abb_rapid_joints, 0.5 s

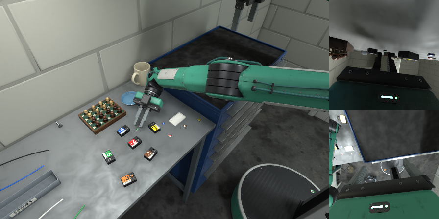R joints 101 1 -76 75 -83 106 -103, 568 107 1242, 0 0 -100, 0 -100 0, 110. L joints 85 29 -128 49 69 -98 -44, 682 541 924, -29 82 -50, -94 -34 -1, 16. Torso joints 707. Camera 260 849 1545, 47 -51 -72, -72 -70 3
T_ROB_R: MoveAbsJ [101.0,0.6,-76.0,75.1,-82.9,106.2,-103.1], vmax, fine, tool0;
T_ROB_R: g_MoveTo 110.0;
T_ROB_L: MoveAbsJ [85.0,28.6,-128.4,48.6,69.3,-97.5,-44.3], vmax, fine, tool0;
T_ROB_L: g_MoveTo 16.0;
Set_torso [707.0];

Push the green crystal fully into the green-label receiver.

T_ROB_R: MoveAbsJ [100.9,0.5,-76.1,75.0,-82.9,106.2,-103.2], vmax, fine, tool0;
T_ROB_L: MoveAbsJ [84.0,28.6,-128.3,48.1,68.7,-96.4,-44.4], vmax, fine, tool0;
